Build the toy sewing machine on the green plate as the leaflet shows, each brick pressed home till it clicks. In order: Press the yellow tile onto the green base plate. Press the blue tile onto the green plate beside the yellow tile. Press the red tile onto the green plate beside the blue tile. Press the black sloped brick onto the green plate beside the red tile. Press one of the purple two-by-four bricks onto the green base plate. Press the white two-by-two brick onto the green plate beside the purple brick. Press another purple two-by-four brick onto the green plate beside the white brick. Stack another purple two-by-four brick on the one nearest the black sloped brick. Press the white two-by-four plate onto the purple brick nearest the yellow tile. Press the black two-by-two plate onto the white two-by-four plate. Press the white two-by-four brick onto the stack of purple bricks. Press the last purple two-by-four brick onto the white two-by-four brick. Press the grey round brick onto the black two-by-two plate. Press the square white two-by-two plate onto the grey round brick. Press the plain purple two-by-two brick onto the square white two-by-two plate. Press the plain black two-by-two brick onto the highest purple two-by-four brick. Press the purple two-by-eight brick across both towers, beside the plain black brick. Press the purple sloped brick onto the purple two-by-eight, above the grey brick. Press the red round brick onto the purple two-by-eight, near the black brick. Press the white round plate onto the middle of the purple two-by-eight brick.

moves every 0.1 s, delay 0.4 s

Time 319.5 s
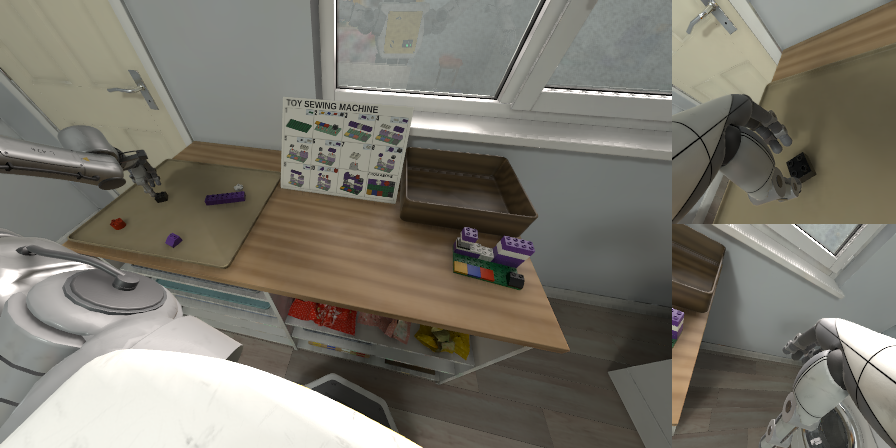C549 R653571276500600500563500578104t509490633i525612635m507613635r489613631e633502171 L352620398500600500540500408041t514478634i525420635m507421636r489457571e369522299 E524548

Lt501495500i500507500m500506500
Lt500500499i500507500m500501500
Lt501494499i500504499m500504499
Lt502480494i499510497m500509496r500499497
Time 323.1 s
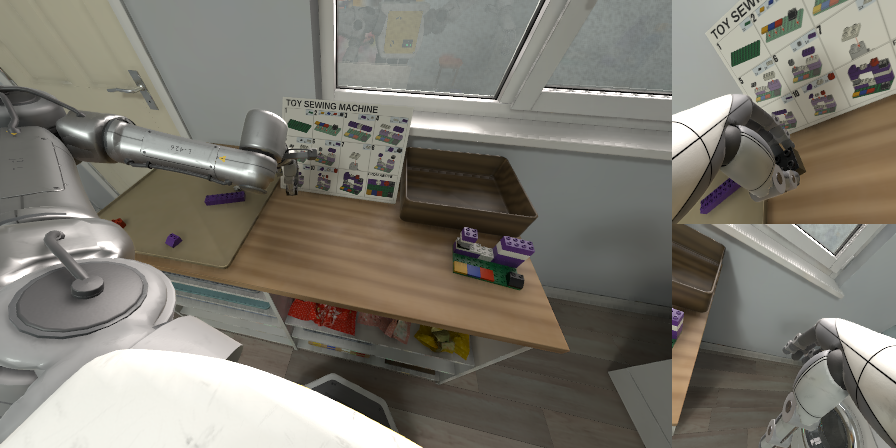C549 R653571276500600500563500578104t509490633i525612635m507613635r489613631e632502171 L476601376500600501506501400025t515470634i526429636m507429635r489454560e387539331 E524548

L555497483500505499500t504465486e554507525
Re501503501 L555497483500505499500t504465486e557507522
L554498483500505500500t504465486e557508519
L554496484500504500500t504465486e559505515
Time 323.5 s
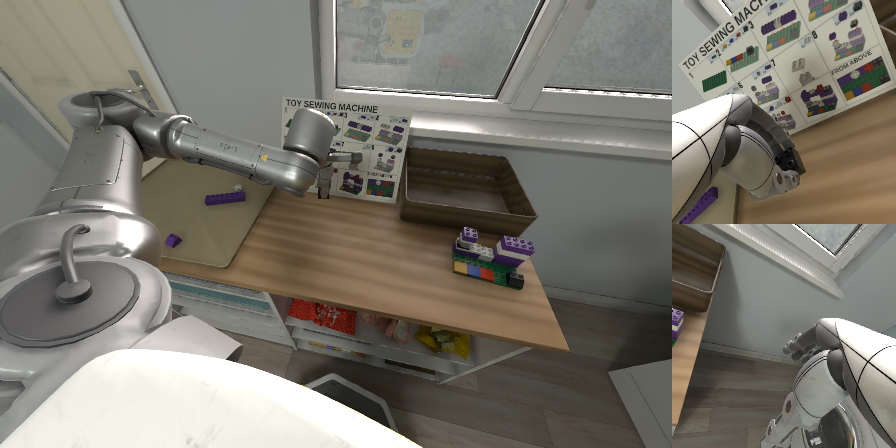C549 R653572276500600500563500578104t509490633i525612635m507613635r489613631e632502171 L499599370500600500500500400025t515470634i526429636m507429635r489454560e406545346 E524548

L554499483500504500500t504465486e559506511
Re502502501 L554499483500505499500t504465486e557501506
L554498483500505499500t504465486e555489503
Re503499502 L554498483500505499500t504465486e555486499
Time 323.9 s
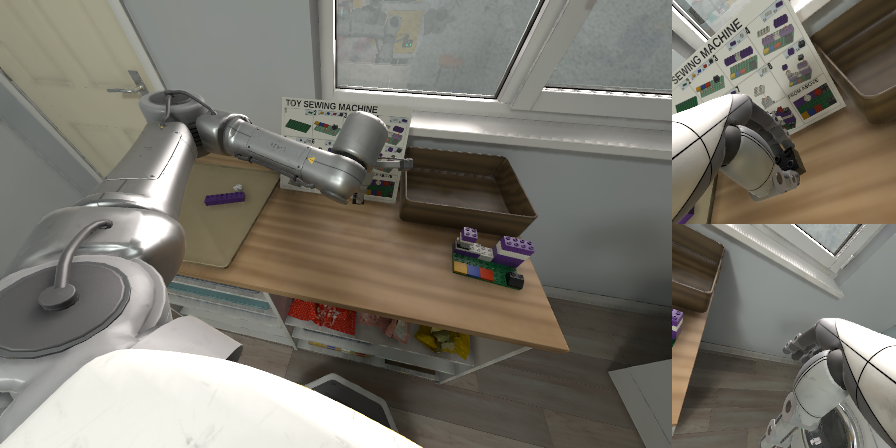C549 R653572276500600500563500578104t509490633i525612635m507613635r489613631e631502171 L522598363500600500493500400025t515470634i526429636m507429635r489454560e430548356 E524548

L554499483500505499500t504465486e554493496
L554500483500504499500t504465486
L553498483501504499500t504465486
L553499483501505499500t504465486
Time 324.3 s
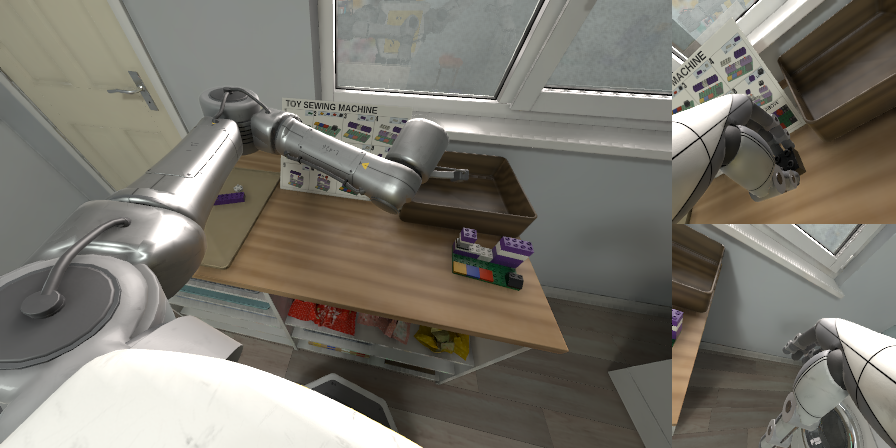C549 R652573276500600500563500578104t509490633i525612635m507613635r489613631e631502171 L546598356499600500486500401025t515470634i526429636m507429635r489454560e454548359 E524548

L553499484500505499500t504465486e548500485
L554499484500505499500t504465486e548500482
L554500483500504499500t504465486e548501479
L553500483500504499500t504465486e546500476
